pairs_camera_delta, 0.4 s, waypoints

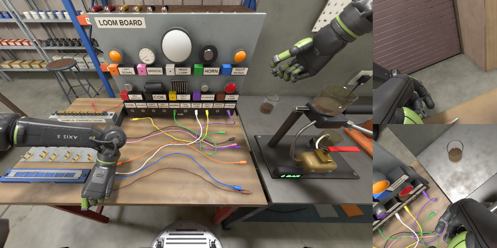R 236 -150 386, -81 33 48, 55 15 82, 11, tips 18 28 106, 17 65 107, 6 44 74, -10 40 66, -21 39 60. L -311 243 465, -36 70 62, 1 -66 75, 14, tips 17 -25 106, 17 -66 107, 6 -44 74, -10 -40 66, -22 -40 59. Base. Head 0 47. Camera 529, 0 -68 -73

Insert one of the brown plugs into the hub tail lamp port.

R: position x=+0 y=+0 z=+0 rotation rx=+0.0 ry=+0.0 rz=+0.0 grip=+1 thumb thumb_x=+0 thumb_y=+0 thumb_z=+0 index index_x=+0 index_y=+0 index_z=+0 middle middle_x=+0 middle_y=+0 middle_z=+0 ring ring_x=+0 ring_y=+0 ring_z=+0 little little_x=+0 little_y=+0 little_z=+1 | L: position x=+8 y=-6 z=+15 rotation rx=+6.1 ry=-2.5 rz=-0.5 grip=-5 thumb thumb_x=+1 thumb_y=-3 thumb_z=+0 index index_x=+0 index_y=+0 index_z=+0 middle middle_x=+0 middle_y=+0 middle_z=+1 ring ring_x=+0 ring_y=+0 ring_z=+1 little little_x=+0 little_y=+1 little_z=+0 | head pan=+0.1 tilt=+0.0
